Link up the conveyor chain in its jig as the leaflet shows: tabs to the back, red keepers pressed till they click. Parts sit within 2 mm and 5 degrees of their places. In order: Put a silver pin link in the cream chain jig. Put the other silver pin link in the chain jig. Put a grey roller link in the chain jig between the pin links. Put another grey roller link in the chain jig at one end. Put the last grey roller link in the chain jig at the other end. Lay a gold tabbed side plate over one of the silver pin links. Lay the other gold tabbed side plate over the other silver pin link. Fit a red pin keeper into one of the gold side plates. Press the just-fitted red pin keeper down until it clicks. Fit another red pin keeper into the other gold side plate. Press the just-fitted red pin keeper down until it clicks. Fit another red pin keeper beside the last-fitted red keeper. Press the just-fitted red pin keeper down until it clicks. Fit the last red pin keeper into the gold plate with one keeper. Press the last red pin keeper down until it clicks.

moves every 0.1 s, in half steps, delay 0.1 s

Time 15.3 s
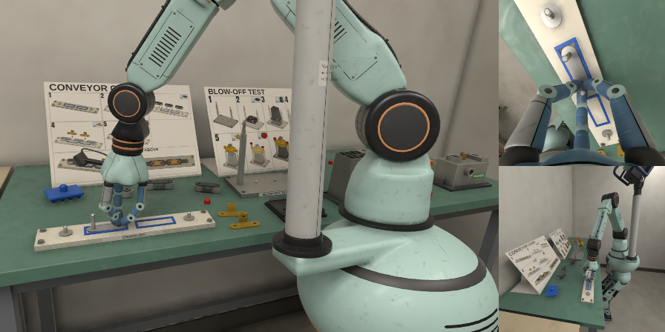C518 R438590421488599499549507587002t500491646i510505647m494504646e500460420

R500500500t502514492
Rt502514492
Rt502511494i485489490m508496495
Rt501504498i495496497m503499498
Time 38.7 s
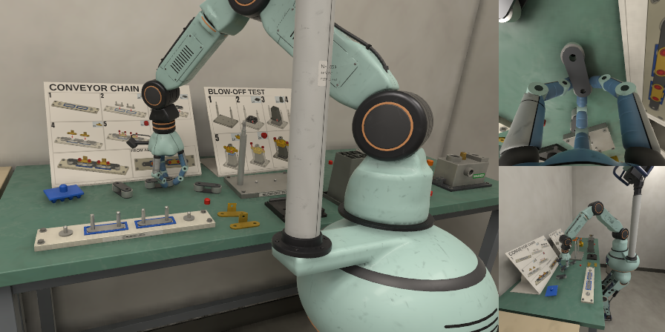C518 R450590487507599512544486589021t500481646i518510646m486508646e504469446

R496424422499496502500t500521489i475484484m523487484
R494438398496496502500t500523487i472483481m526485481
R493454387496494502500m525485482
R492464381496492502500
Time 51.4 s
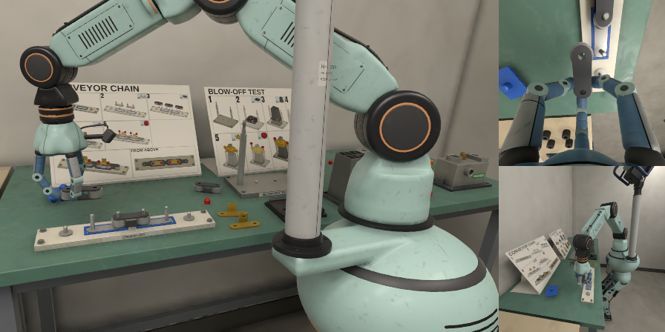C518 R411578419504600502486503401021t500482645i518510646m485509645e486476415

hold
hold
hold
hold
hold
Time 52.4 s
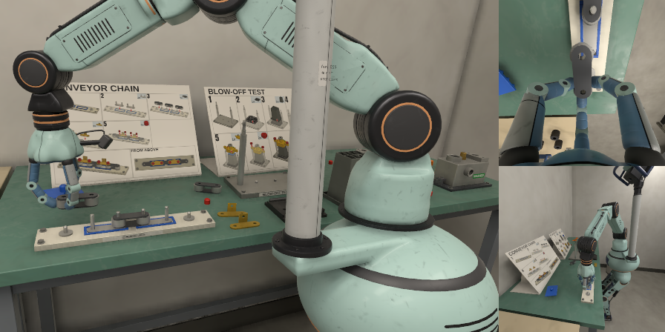C518 R412579414505600502486502401021t500482645i518510646m485509645e486476413

R506510485500502497500
R503512492
R500512497500502500500m526487484
R500512500
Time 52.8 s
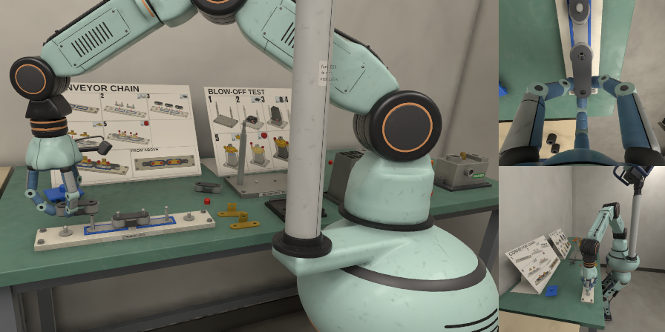C518 R413582412506600502484503401021t500482645i518510646m485509645e485476412

R500512500
R500512500
R500508500
hold
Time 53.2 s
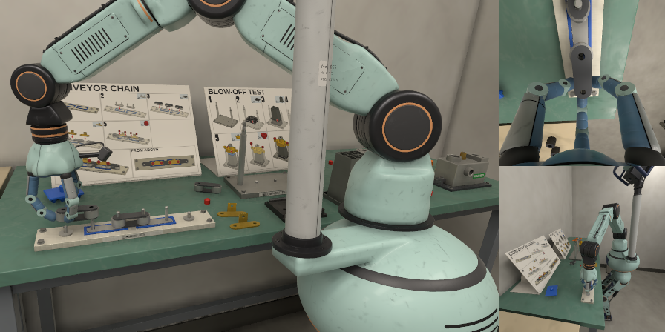C518 R413585412506600502484503401021t500482645i518510646m485509645e485478412

hold
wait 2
R500504500i470486480m526487483
R502510501
R502514501499498502500
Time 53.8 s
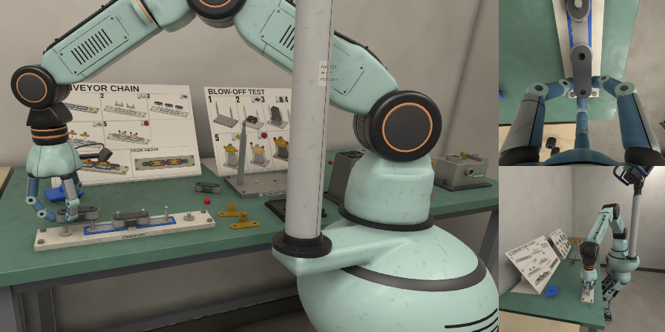C518 R413585412506600502484503401021t500483645i518510646m485509645e484478412

R500516500
R502516501
R500516500
R500516500
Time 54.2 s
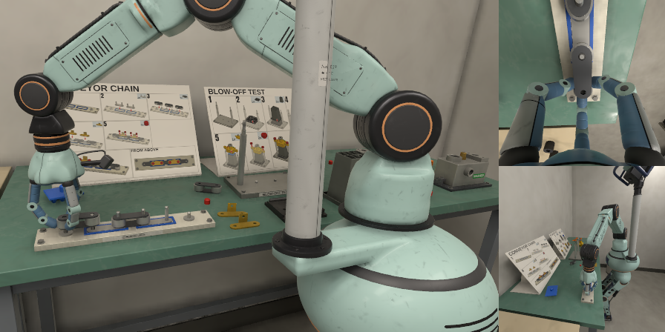C518 R413589412505600501485502401021t500483645i517510646m485509645e484480412

R500514500
hold
R500502500
hold
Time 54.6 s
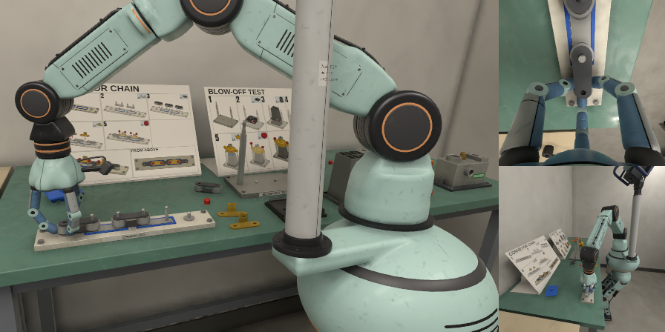C518 R413591412505600501485502401021t500483645i517510646m485509645e483481412

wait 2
Rt500510495i484492492m514493493
Rt500500501i499500500m501500500
Rt500498500i502501500m498501500
Rt500497500i502502500m497501500
Rt500498499
Rm499501500
hold
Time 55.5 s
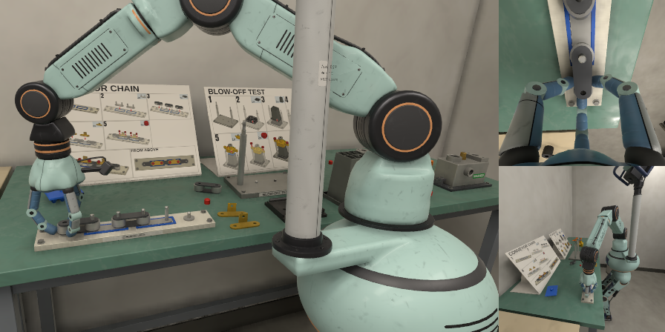C518 R413591412505600501485502401030t500478645i520512646m481511646e483481412

Rt500498500m499501500
Rt500497501i501500500m498501501
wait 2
R500486500t500496500i503501500m497502500
R503466502500502500500
R512440514500504500500
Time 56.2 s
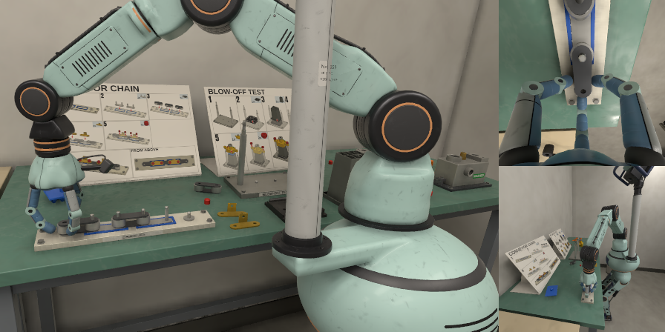C518 R413588412505600501484502401036t500473646i523513646m478513646e484479412

R525424534500508500500
R541428561500516503500
R559444585500522503500
R569462595500526500500
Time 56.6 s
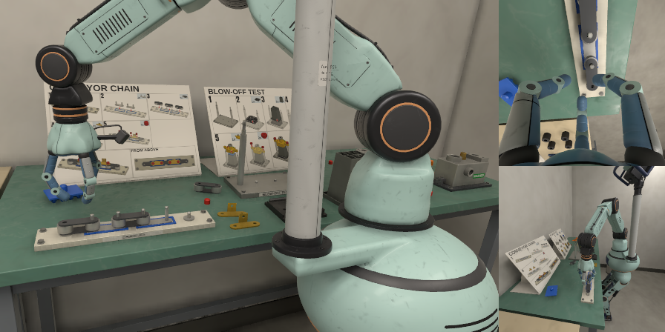C518 R422573424503600501473502404038t500473646i524513646m477514646e495465418

R572476597500528500500
R575492600502530501500
R575502600502530501500
R575508600500530500500
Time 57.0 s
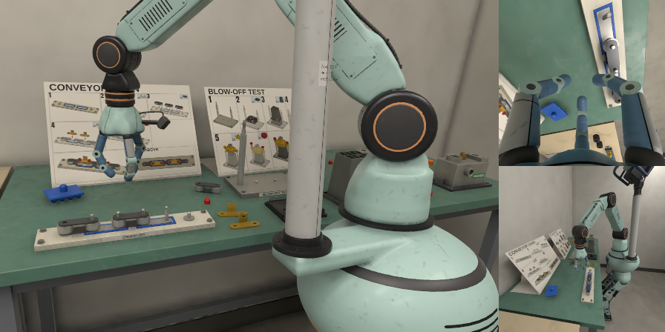C518 R437570443502600500455501411038t500473646i524513646m477514646e504458426

R575510600500528500500
R576516598502526501500
R575522597502524501500
R572530594500520500500
